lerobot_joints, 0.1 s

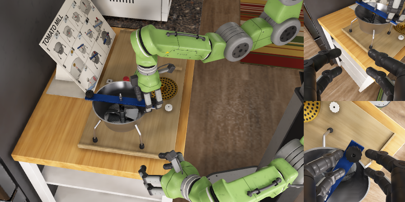R joints -12 -10 83 42 64 -153 -28, 508 -104 176, 0 0 -100, -24 97 0, 37, tips 19 -26 146, 18 26 146, -18 26 147, -18 -26 146. L joints 23 -13 55 77 102 -128 72, 535 168 221, 38 -72 -58, -88 -47 0, 44, tips 18 30 146, 18 -30 146, -18 -30 146, -18 30 146. Torso joints 839. Base. Camera 629 595 1003, -12 -64 -76, -98 19 0
{"right_j1.pos": -12.4, "right_j2.pos": -9.6, "right_j3.pos": 82.5, "right_j4.pos": 41.5, "right_j5.pos": 63.9, "right_j6.pos": -152.6, "right_j7.pos": -27.5, "right_grip.pos": 29, "right_thumb_x.pos": 18.7, "right_thumb_y.pos": -26.3, "right_thumb_z.pos": 146.2, "right_index_x.pos": 18.4, "right_index_y.pos": 26.3, "right_index_z.pos": 146.5, "right_middle_x.pos": -18.4, "right_middle_y.pos": 25.8, "right_middle_z.pos": 146.5, "right_ring_x.pos": -18.4, "right_ring_y.pos": -25.8, "right_ring_z.pos": 146.5, "left_j1.pos": 23.0, "left_j2.pos": -13.2, "left_j3.pos": 55.5, "left_j4.pos": 76.5, "left_j5.pos": 102.3, "left_j6.pos": -128.1, "left_j7.pos": 72.1, "left_grip.pos": 35, "left_thumb_x.pos": 18.4, "left_thumb_y.pos": 30.3, "left_thumb_z.pos": 146.2, "left_index_x.pos": 18.4, "left_index_y.pos": -30.1, "left_index_z.pos": 146.5, "left_middle_x.pos": -18.4, "left_middle_y.pos": -30.1, "left_middle_z.pos": 146.5, "left_ring_x.pos": -18.4, "left_ring_y.pos": 30.1, "left_ring_z.pos": 146.5, "t1.pos": 839.4, "forward.pos": 0.0, "left.pos": 0.0, "turn_left.pos": 0.0}

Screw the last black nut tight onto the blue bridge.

{"right_j1.pos": -13.2, "right_j2.pos": -10.4, "right_j3.pos": 82.8, "right_j4.pos": 42.2, "right_j5.pos": 64.6, "right_j6.pos": -152.9, "right_j7.pos": -55.2, "right_grip.pos": 29, "right_thumb_x.pos": 18.7, "right_thumb_y.pos": -26.3, "right_thumb_z.pos": 146.2, "right_index_x.pos": 18.4, "right_index_y.pos": 26.5, "right_index_z.pos": 146.4, "right_middle_x.pos": -18.4, "right_middle_y.pos": 25.5, "right_middle_z.pos": 146.3, "right_ring_x.pos": -18.4, "right_ring_y.pos": -25.8, "right_ring_z.pos": 146.2, "left_j1.pos": 23.0, "left_j2.pos": -13.1, "left_j3.pos": 55.5, "left_j4.pos": 76.4, "left_j5.pos": 102.3, "left_j6.pos": -128.1, "left_j7.pos": 72.1, "left_grip.pos": 35, "left_thumb_x.pos": 18.4, "left_thumb_y.pos": 30.9, "left_thumb_z.pos": 145.9, "left_index_x.pos": 18.4, "left_index_y.pos": -30.2, "left_index_z.pos": 147.0, "left_middle_x.pos": -18.4, "left_middle_y.pos": -30.2, "left_middle_z.pos": 147.0, "left_ring_x.pos": -18.4, "left_ring_y.pos": 30.2, "left_ring_z.pos": 147.0, "t1.pos": 839.2, "forward.pos": -0.1, "left.pos": 0.0, "turn_left.pos": 0.0}
